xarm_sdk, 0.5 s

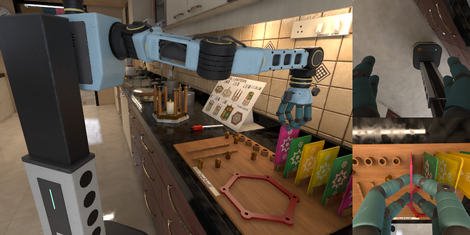R 178 -741 181, 1 0 -100, -77 -64 -1, 0, tips 18 -6 130, 19 7 131, -19 7 130, -19 -6 131. L 378 249 360, 0 0 -100, 0 -100 0, 112, tips 19 66 131, 19 -66 131, -19 -66 131, -19 66 131. Base. Camera -524 -570 415, 89 31 -32, 33 -94 1
right.set_servo_cartesian([177.6, -741.2, 180.9, -179.6, -0.2, -50.1])
right.set_gripper_position(0)
right.move_thumb(18.4, -6.1, 129.9)
right.move_index(18.6, 6.7, 130.5)
right.move_middle(-18.6, 6.6, 130.4)
right.move_ring(-18.6, -6.1, 130.6)
left.set_servo_cartesian([378.1, 248.8, 359.5, -180.0, 0.1, 0.1])
left.set_gripper_position(850)
left.move_thumb(18.6, 66.1, 131.0)
left.move_index(18.6, -66.1, 131.0)
left.move_middle(-18.6, -66.1, 131.0)
left.move_ring(-18.6, 66.1, 131.0)
base.move(0.0, 0.0, 0.0)

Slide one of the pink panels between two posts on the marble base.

right.set_servo_cartesian([252.5, -641.7, 241.3, -179.9, 0.0, -44.7])
right.move_thumb(18.4, 12.1, 119.3)
right.move_index(18.6, -22.2, 111.3)
right.move_middle(-18.6, -21.4, 111.6)
right.move_ring(-18.6, 22.3, 112.0)
left.set_servo_cartesian([377.8, 249.3, 359.7, -180.1, 0.1, 0.0])
